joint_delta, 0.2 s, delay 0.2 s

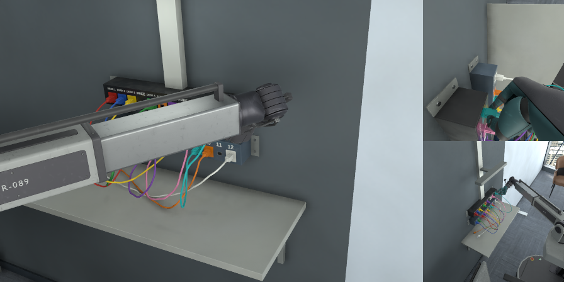R joints 32 90 281 52 -93 96, 802 -240 269, 54 84 -2, -11 5 -99, 0, tips 12 41 121, 17 63 122, 7 33 70, -8 29 64, -17 31 56. Torso joints 688. Base. Camera -254 -810 820, 76 45 -46, 49 -87 -5

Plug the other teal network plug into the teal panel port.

R508493486517530445500t497500499i499503500m500500500r500501500l499500500 B500500500
